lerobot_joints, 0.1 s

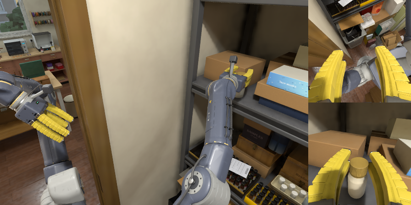R joints 133 2 -110 43 -111 37 40, 854 27 1706, 96 28 0, 28 -96 -1, 41. L joints -11 134 115 109 -86 135 -156, 125 195 1611, 60 -31 -74, -36 -93 9, 69. Camera 77 -423 2038, 48 71 -51, 83 -56 -1
{"right_j1.pos": 132.9, "right_j2.pos": 2.3, "right_j3.pos": -109.6, "right_j4.pos": 43.0, "right_j5.pos": -110.8, "right_j6.pos": 36.7, "right_j7.pos": 39.5, "right_grip.pos": 37, "left_j1.pos": -11.3, "left_j2.pos": 134.0, "left_j3.pos": 115.1, "left_j4.pos": 108.8, "left_j5.pos": -86.5, "left_j6.pos": 134.9, "left_j7.pos": -155.9, "left_grip.pos": 63}

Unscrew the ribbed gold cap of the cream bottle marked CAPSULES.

{"right_j1.pos": 132.8, "right_j2.pos": 2.2, "right_j3.pos": -109.5, "right_j4.pos": 42.9, "right_j5.pos": -110.3, "right_j6.pos": 37.0, "right_j7.pos": 38.6, "right_grip.pos": 64, "left_j1.pos": -11.3, "left_j2.pos": 134.0, "left_j3.pos": 115.1, "left_j4.pos": 108.8, "left_j5.pos": -86.5, "left_j6.pos": 134.9, "left_j7.pos": -156.0, "left_grip.pos": 62}
